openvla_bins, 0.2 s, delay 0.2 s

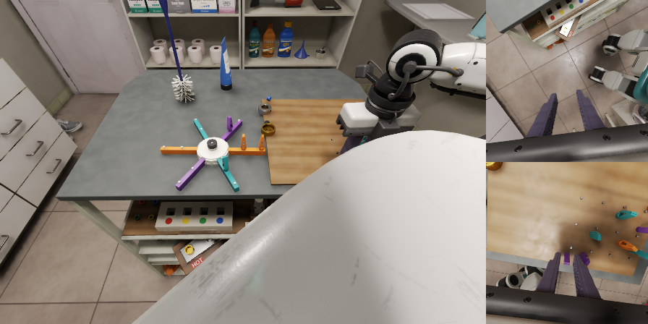R 256 7 522, 0 64 77, 100 -4 3, 27. L -328 164 223, 0 64 77, 95 25 -21, 40. Base. Head -42 50. Camera 454, 0 -64 -77

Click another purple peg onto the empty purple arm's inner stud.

128 128 128 128 128 128 9 128 128 128 128 128 128 80 128 128 128 128 128
